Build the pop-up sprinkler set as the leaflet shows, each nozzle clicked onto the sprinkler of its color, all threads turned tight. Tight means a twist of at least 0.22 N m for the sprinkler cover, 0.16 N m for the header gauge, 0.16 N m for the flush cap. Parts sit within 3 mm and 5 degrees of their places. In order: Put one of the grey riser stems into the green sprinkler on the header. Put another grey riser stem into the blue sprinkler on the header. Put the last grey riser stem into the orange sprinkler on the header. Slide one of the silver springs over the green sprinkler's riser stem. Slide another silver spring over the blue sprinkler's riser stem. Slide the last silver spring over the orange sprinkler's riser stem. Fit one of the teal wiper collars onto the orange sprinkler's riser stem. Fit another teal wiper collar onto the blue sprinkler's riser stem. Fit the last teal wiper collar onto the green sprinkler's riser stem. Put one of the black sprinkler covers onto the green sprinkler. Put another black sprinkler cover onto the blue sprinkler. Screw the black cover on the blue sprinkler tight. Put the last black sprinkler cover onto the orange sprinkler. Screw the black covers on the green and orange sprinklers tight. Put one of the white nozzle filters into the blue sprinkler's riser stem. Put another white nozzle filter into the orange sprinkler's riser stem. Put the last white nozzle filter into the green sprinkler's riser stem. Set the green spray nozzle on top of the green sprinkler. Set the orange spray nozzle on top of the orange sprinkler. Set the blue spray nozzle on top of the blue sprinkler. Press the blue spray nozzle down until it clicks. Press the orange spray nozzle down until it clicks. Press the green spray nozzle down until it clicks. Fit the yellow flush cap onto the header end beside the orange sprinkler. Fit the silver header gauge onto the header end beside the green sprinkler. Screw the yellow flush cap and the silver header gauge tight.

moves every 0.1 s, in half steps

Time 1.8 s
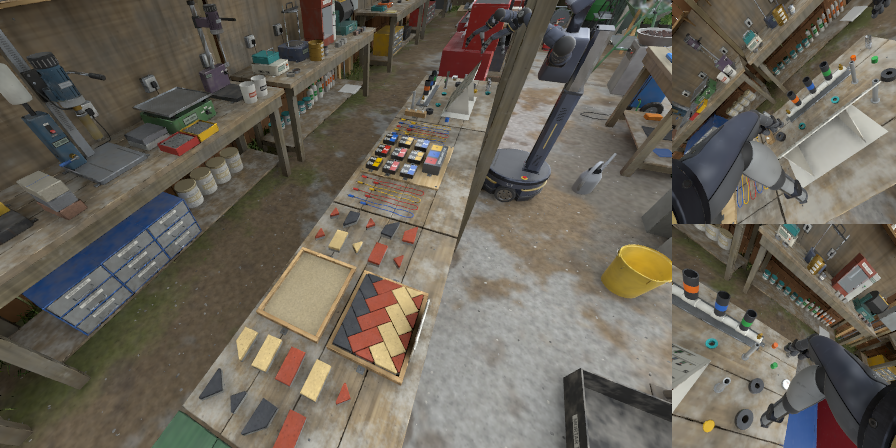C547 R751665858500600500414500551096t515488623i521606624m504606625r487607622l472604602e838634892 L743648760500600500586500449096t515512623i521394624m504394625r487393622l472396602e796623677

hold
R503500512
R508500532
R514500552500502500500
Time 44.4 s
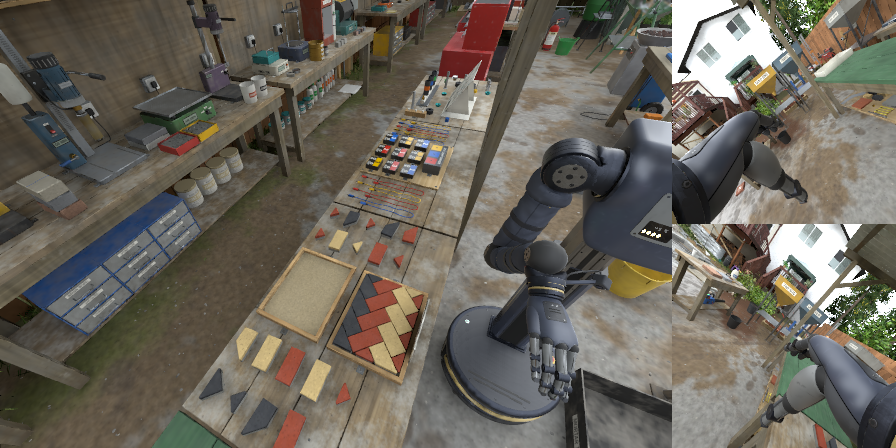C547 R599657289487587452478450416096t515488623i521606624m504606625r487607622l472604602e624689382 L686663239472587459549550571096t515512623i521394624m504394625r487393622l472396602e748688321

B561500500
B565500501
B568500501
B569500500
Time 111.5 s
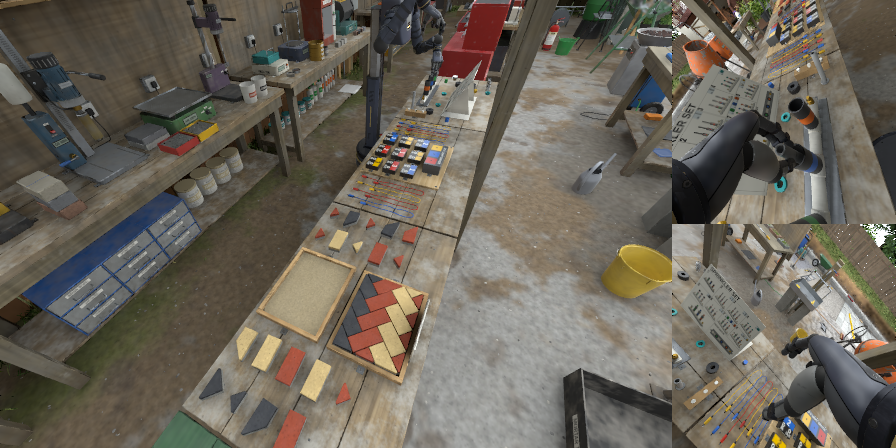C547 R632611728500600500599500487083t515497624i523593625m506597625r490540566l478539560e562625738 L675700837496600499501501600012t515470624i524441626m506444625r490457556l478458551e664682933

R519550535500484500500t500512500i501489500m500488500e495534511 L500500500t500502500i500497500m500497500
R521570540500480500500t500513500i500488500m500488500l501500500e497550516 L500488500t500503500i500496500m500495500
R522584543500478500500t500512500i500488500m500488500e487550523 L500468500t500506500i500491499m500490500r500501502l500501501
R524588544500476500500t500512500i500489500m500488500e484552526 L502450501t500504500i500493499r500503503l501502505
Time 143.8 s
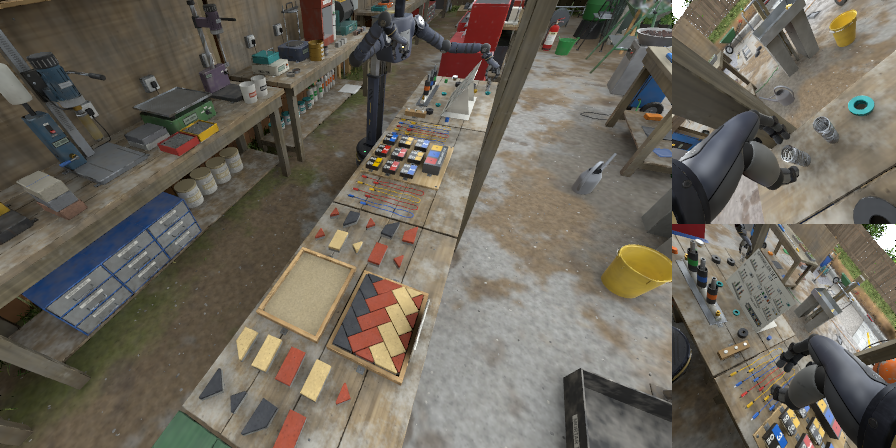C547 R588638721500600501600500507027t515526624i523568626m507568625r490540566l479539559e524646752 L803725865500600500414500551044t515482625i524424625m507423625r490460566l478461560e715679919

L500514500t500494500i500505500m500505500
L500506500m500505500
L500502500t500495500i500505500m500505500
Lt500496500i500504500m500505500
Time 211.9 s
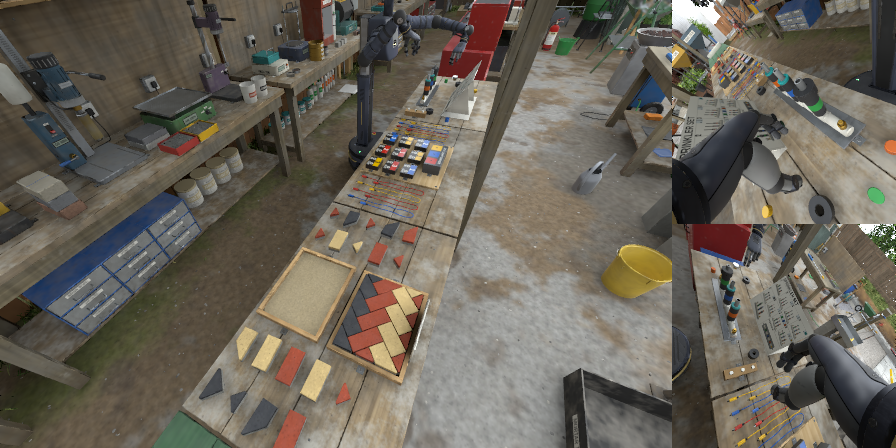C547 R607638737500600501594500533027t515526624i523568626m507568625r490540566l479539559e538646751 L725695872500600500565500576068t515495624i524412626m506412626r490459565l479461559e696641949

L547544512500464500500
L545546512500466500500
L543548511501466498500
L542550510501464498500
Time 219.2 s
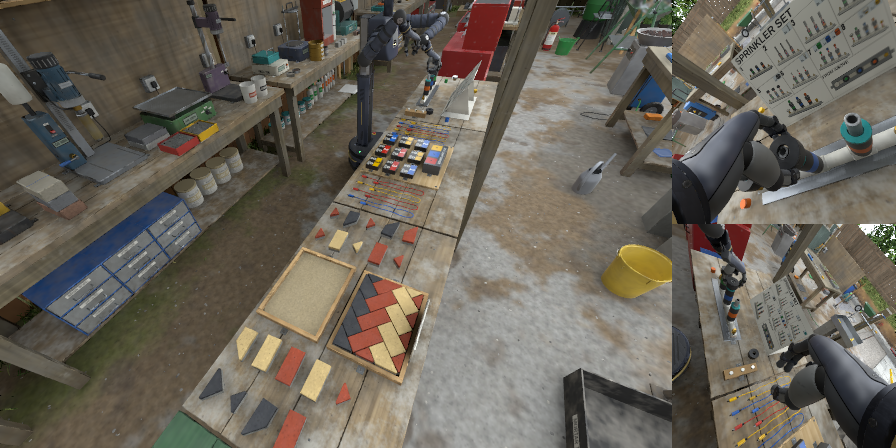C547 R607638737500600501594500533027t515526624i523568626m507568625r490540566l479539559e538646751 L674697837500600499405500533047t515485625i525424625m506423625r490457556l478458551e697630909

L499540502
L500522500t502482497i498511498m500508499
Li498511498m500507500
hold
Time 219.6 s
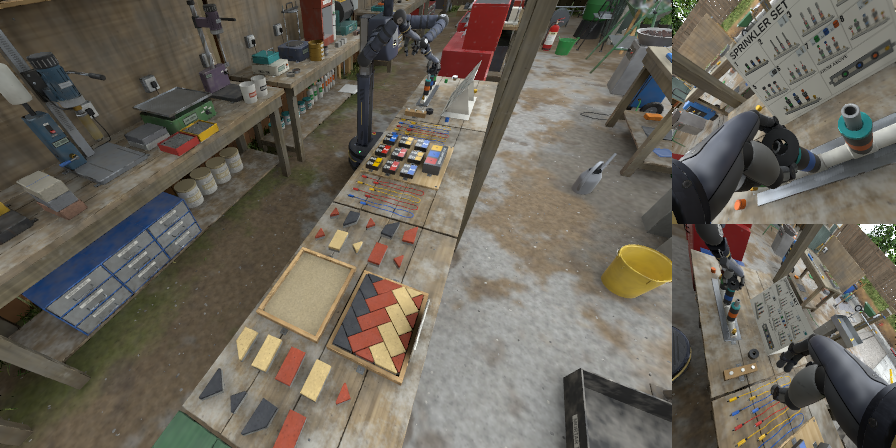C547 R607638737500600501594500533027t515526624i523568626m507568625r490540566l479539559e538646751 L674702837500600499405501533034t515477624i524427625m506430623r490457556l478458551e697633909

hold
hold
L497508501t501490498i500507499m500504499
L498504499500500500500t500497500i500502500m500501500
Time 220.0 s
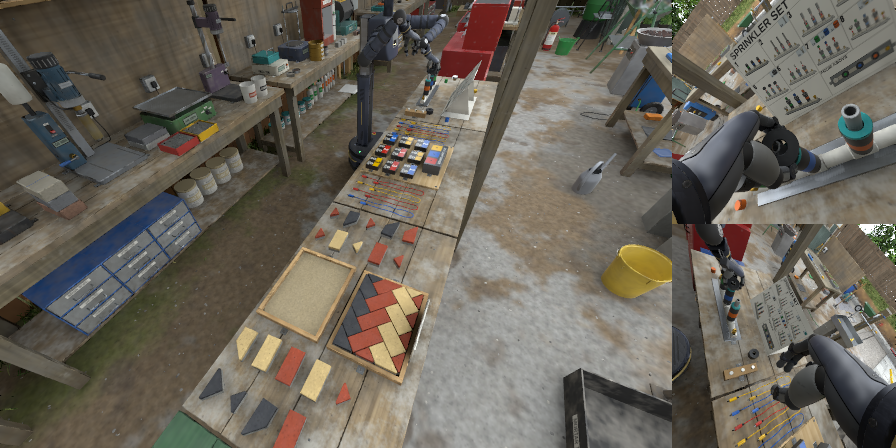C547 R607638737500600501594500533027t515526624i523568626m507568625r490540566l479539559e538646751 L675702837501600499405501533034t515478624i524427625m506431623r490457556l478458551e697633909

L498502499t500501500i500499500m500499500
Lt500502500i499498500m500498500
L500500500t500503500i500497500m500496500
Lt500504500i500496500m500495501
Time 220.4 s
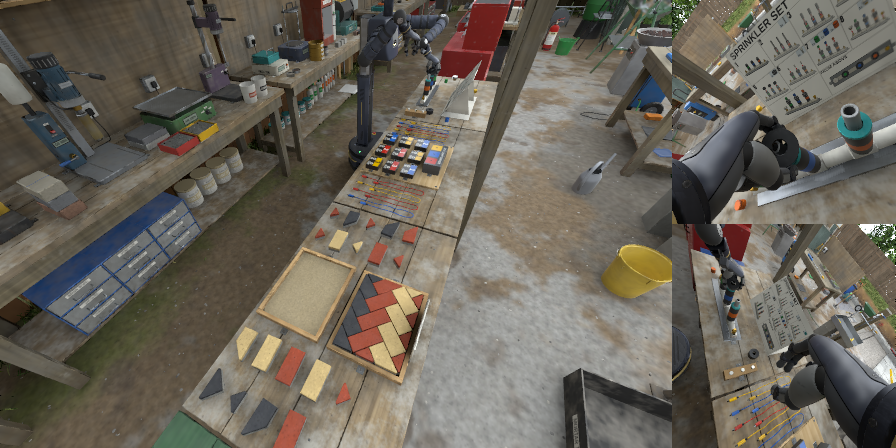C547 R607638737500600501594500533027t515526624i523568626m507568625r490540566l479539559e538646751 L674702837501600499406501533040t514481624i523424625m506428623r490457556l478458551e696633908

L500498500t501513500i500488500m500485501r500500503l500502504
Lt501518501i500483501m500480502r500501504l500501503
Li500487500r500502507l501502506
Lt500508500i500494500m501492501r500501504l501500503
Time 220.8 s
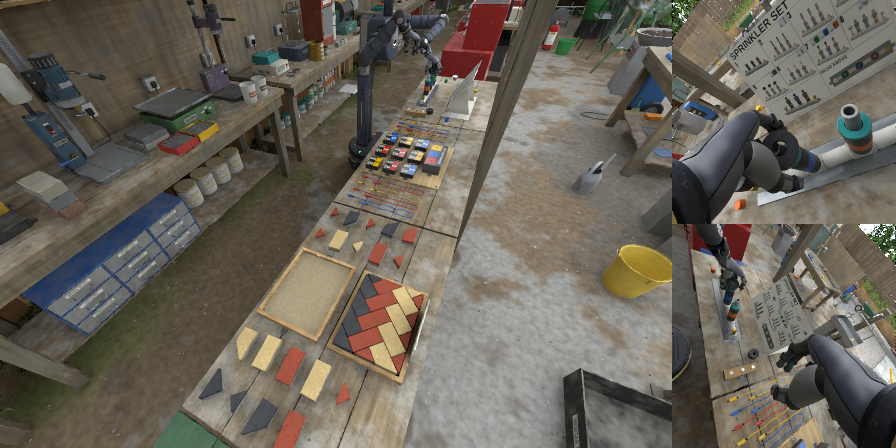C547 R607638737500600501594500533027t515526624i523568626m507568625r490540566l479539559e538646751 L674702837501600499406501533076t515499625i524407625m506408625r490459562l478460556e697633908

L500498500r500499503l500500503
Lr500500502l500500502
Lr500500502
hold
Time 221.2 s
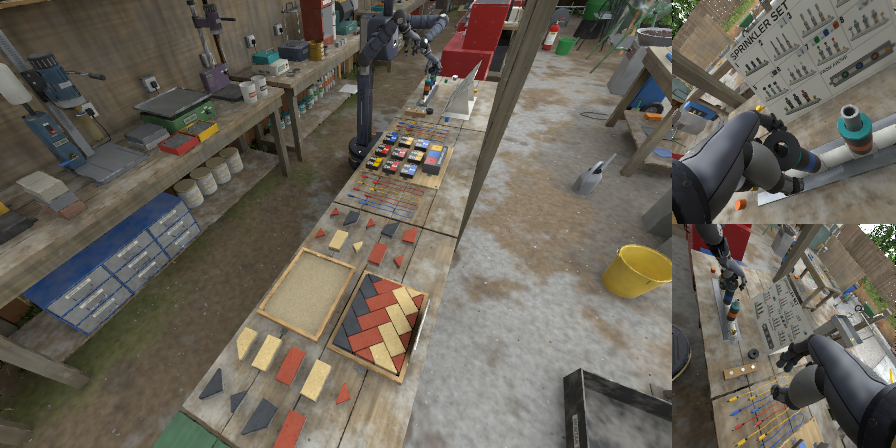C547 R607638737500600501594500533027t515526624i523568626m507568625r490540566l479539559e538646751 L674701837501600499405501533077t515499624i524407625m507407626r490459564l478460558e697633908

Lr500501501l501500501
Lr500501501
hold
L500496500506504496500r500500501l500501501
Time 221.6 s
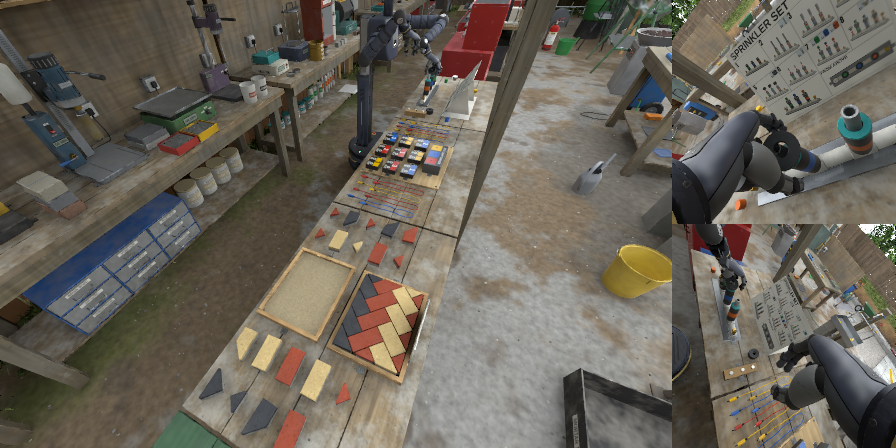C547 R607638737500600501594500533027t515526624i523568626m507568625r490540566l479539559e538646751 L674701837501600500406501533077t515499624i524407625m507407626r490460565l479460559e697633908

L498492499510510492500r500500501
L495492496514514489500
L494492495517514486500
L495488496520516485500
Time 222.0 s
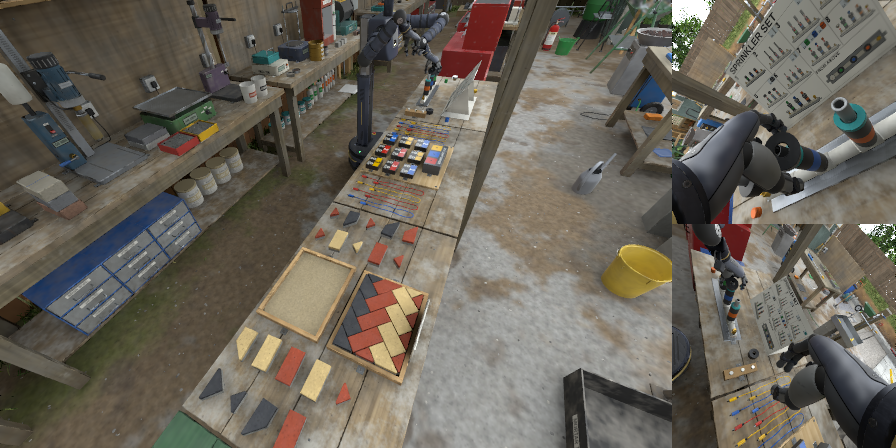C547 R607638737500600501594500533027t515526624i523568626m507568625r490540566l479539559e538646751 L674699836511599511410505543077t515500624i524407625m507407626r490460566l479461560e695630903

L496488494521518483500
L495490496521518483500
L495490496523520484500e480474462
L495492496523520482500e481470465
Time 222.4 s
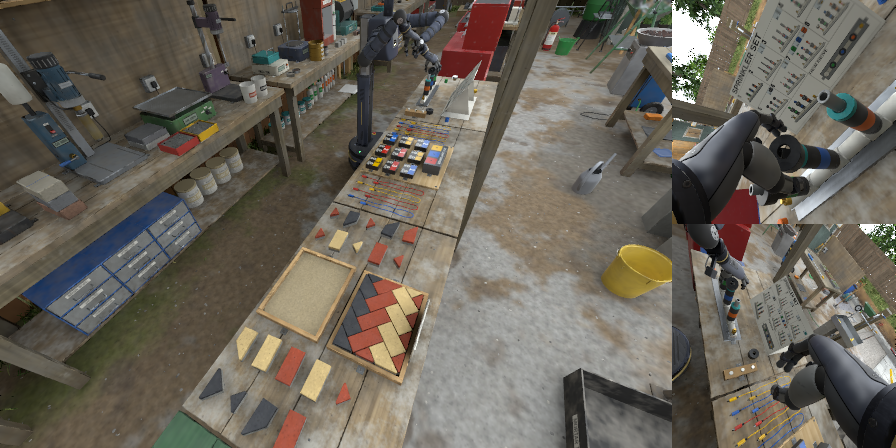C547 R607638737500600501594500533027t515526624i523568626m507568625r490540566l479539559e538646751 L674697836526593525418508557077t515500624i523407625m507407626r490460566l479461560e691624895

L495496498521518483500t500496500i500504500m500503500
L496500498518516484500i500502500m500502499l500500499
L498502499517516486500t500497500i500502500m500503500
L498502499517514488500t500495500i500503500m500503500r500500499
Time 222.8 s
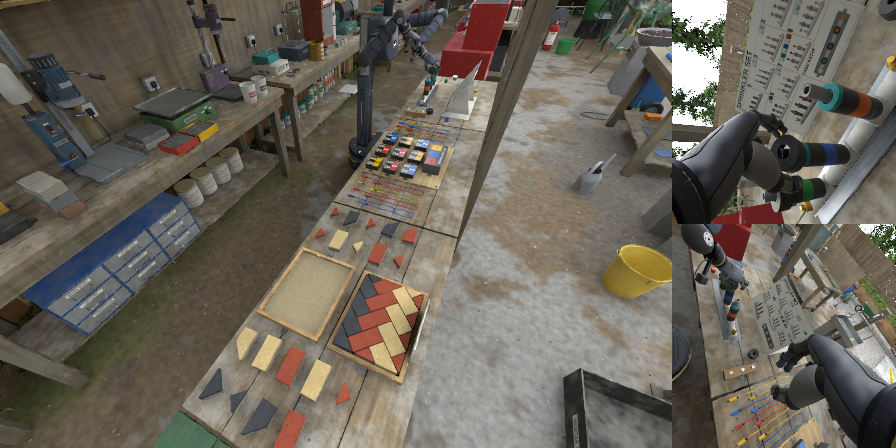C547 R607638737500600501594500533027t515526624i523568626m507568625r490540566l479539559e538646751 L673697836540585533427508568071t515496624i523409625m507410625r490460566l478461559e687621889

L498500499513510491500t500488500i500506500m500506500r500500497l501499498e490504482
L498500499507506494500t500501500i500501500m499500500r500501500l501500501
Lt500504500m500498500r500500501
hold
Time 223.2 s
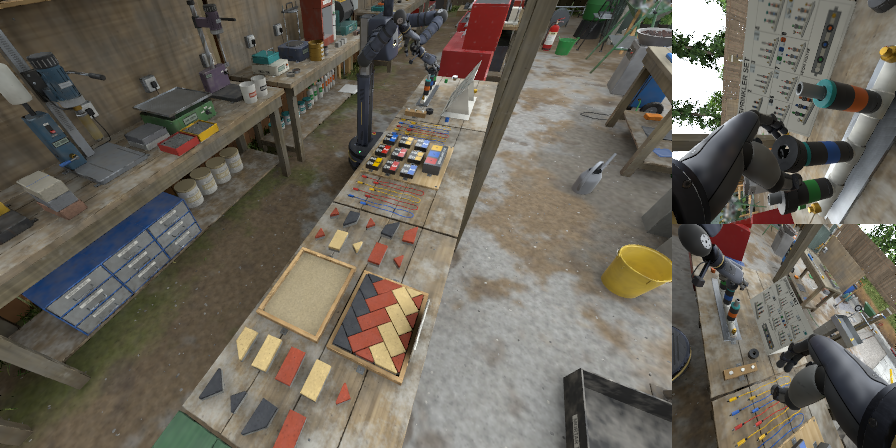C547 R607638737500600501594500533027t515526624i523568626m507568625r490540566l479539559e538646751 L673696836545582536430507571068t515494625i523412625m506411625r490460566l479461560e686621886

hold
L502498501497498507500t500496500i500504500m500504500
L503496499497496512500i500505500m500505500
L504498502499498508500t500496500m500505500
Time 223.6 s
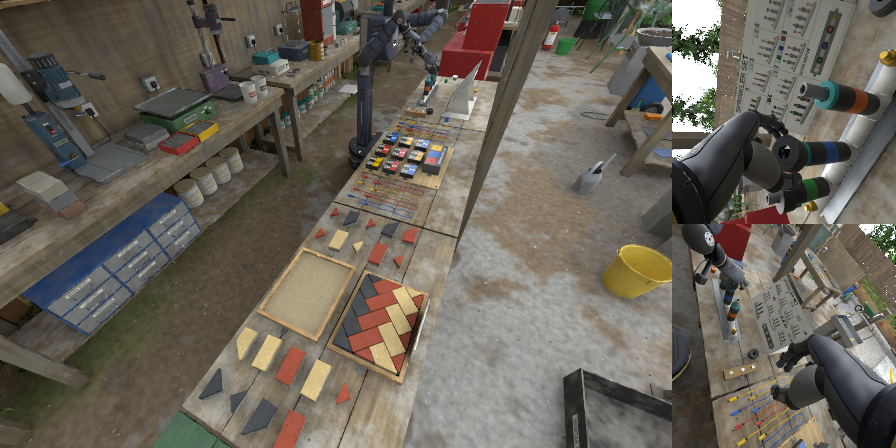C547 R607638737500600501594500533027t515526624i523568626m507568625r490540566l479539559e538646751 L674696836540585535428505570062t515492625i523415625m506415625r490460566l479461560e687621889

L502500501498500504500t500496500i500505500m500505500
Lt500496500i500505500m500505500
Lt500496500i500505500m500505500
Lt500496500i500505500m500505500
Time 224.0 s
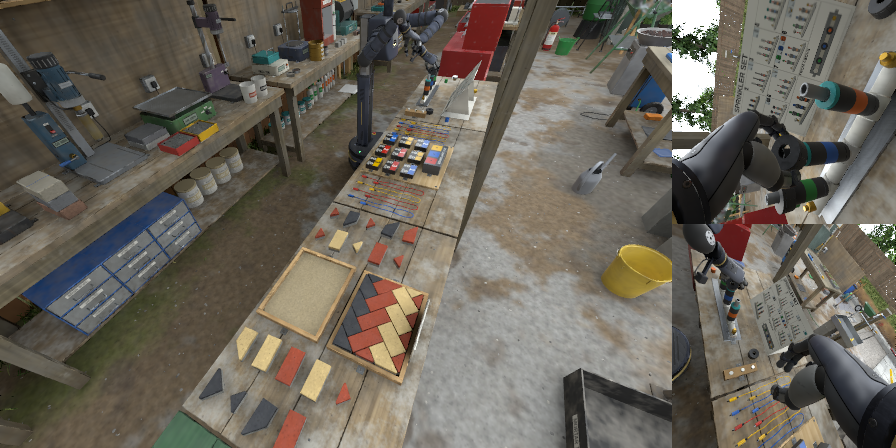C547 R607638737500600501594500533027t515526624i523568626m507568625r490540566l479539559e538646751 L674696836539585535429504570052t515488625i523421625m506421625r490460566l479461560e688622890

Lt500496500i500505500m500505500
Lt500501500i501500500m500505500
Li500499500m500505500
Lt500493499i500503499m500502499r500500499l500500499
